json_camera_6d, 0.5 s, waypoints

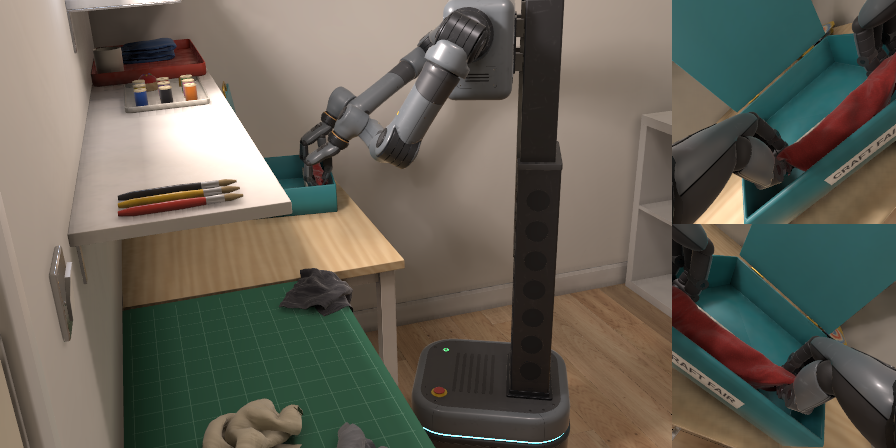R -67 -191 2418, 6 92 38, -99 12 -11, 0, tips 16 45 121, 25 59 125, 6 56 124, -13 53 121. L -47 -118 2237, 6 92 38, 100 -7 2, 0, tips 17 -45 121, 24 -58 125, 6 -57 124, -13 -51 121. Base. Camera 1581, -6 -92 -38
{"right": {"position": [-0.067, -0.191, 2.418], "rotation": [0.149, 0.370, -0.917, -0.987, 0.115, -0.114], "gripper": 0.000, "thumb": [0.016, 0.045, 0.121], "index": [0.025, 0.059, 0.125], "middle": [0.006, 0.056, 0.124], "ring": [-0.013, 0.053, 0.121]}, "left": {"position": [-0.047, -0.118, 2.237], "rotation": [-0.043, -0.382, 0.923, 0.997, -0.073, 0.017], "gripper": 0.000, "thumb": [0.017, -0.045, 0.121], "index": [0.024, -0.058, 0.125], "middle": [0.006, -0.057, 0.124], "ring": [-0.013, -0.051, 0.121]}, "base": [0.000, 0.000, 0.000]}

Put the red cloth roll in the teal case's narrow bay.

{"right": {"position": [-0.067, -0.175, 2.424], "rotation": [0.139, 0.372, -0.918, -0.988, 0.110, -0.106], "gripper": 0.000, "thumb": [0.020, 0.061, 0.113], "index": [0.024, 0.044, 0.119], "middle": [0.006, 0.051, 0.121], "ring": [-0.013, 0.054, 0.121]}, "left": {"position": [-0.047, -0.102, 2.245], "rotation": [-0.044, -0.382, 0.923, 0.997, -0.073, 0.017], "gripper": 0.000, "thumb": [0.020, -0.063, 0.113], "index": [0.023, -0.042, 0.119], "middle": [0.006, -0.052, 0.121], "ring": [-0.013, -0.052, 0.121]}, "base": [0.000, 0.000, 0.001]}
